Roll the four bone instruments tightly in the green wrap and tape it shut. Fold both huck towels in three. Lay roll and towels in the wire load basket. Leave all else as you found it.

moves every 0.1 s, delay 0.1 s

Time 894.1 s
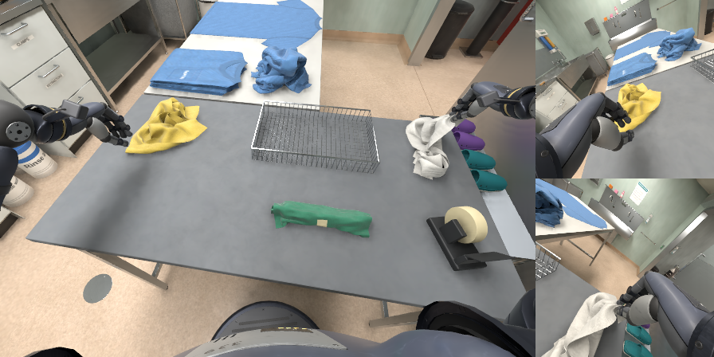C554 R630596381500594533509467594000t514538625i521550626m502548625r487547622l473549609e636550264 L412594354523595520510518402012t515466624i521440626m504440625r487439621l473437609e377591255 E494554

R491478492508499500500
R491478491508499499500
R491478491507499499500
R492478492507499500500
R492479492507499500500
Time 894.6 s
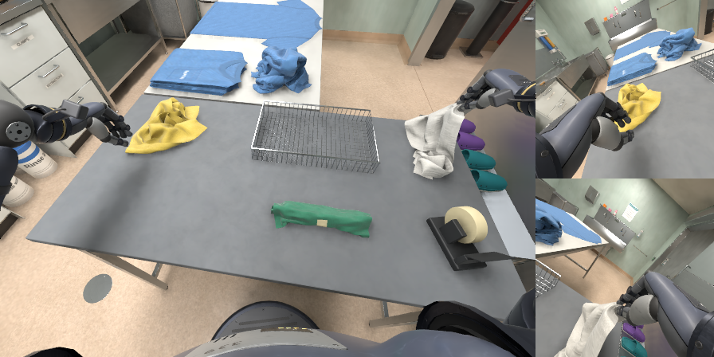C554 R625583376500588547507453588000t514538625i521550626m502548625r487547622l473549609e638545253 L412594354523595520510518402012t515466624i521440626m504440625r487439621l473437609e377591255 E494554

R492479492507499500500
R493478492507499500500
R493478492507499499500
R492478492507499499500
R492478492507499500500
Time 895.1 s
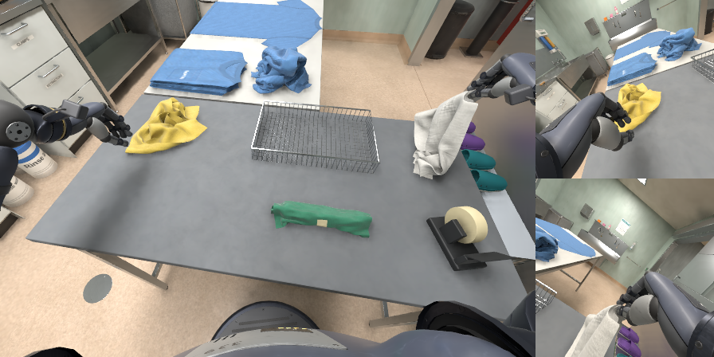C554 R621571372500581558505442581000t514538625i521550626m502548626r487547622l473549609e638542246 L412594354523595520510518402012t515466624i521440626m504440625r487439621l473437609e377591255 E494554

R493478492507499500500
R493479492507499500500
R493479492507499500500e500504489
R493478492507499500500
R494478493507499499500
